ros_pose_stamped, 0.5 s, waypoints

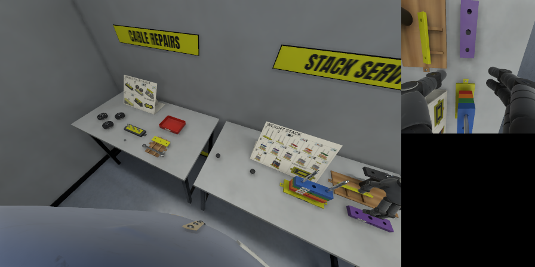R 654 -643 153, -7 0 -100, -100 -1 7, 91, tips 0 -60 177, 15 54 178, -15 54 178. Base. Camera 126 23 888, 59 29 -75, 43 -90 -1
pose: {position: {x: 0.6544, y: -0.6427, z: 0.1534}, orientation: {x: 0.711, y: -0.702, z: -0.025, w: 0.025}}
gripper: {position: 0.0913}
thumb: {thumb_x: 0.0000, thumb_y: -0.0600, thumb_z: 0.1768}
index: {index_x: 0.0152, index_y: 0.0540, index_z: 0.1783}
middle: {middle_x: -0.0152, middle_y: 0.0536, middle_z: 0.1783}
base: {forward: 0.0000, left: 0.0000, turn_left: 0.000}

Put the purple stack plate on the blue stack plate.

pose: {position: {x: 0.6521, y: -0.7486, z: 0.0652}, orientation: {x: 0.712, y: -0.702, z: -0.015, w: 0.017}}
gripper: {position: 0.0878}
thumb: {thumb_x: 0.0000, thumb_y: -0.0557, thumb_z: 0.1769}
index: {index_x: 0.0152, index_y: 0.0544, index_z: 0.1783}
middle: {middle_x: -0.0152, middle_y: 0.0550, middle_z: 0.1783}
base: {forward: 0.0000, left: -0.0001, turn_left: 0.000}
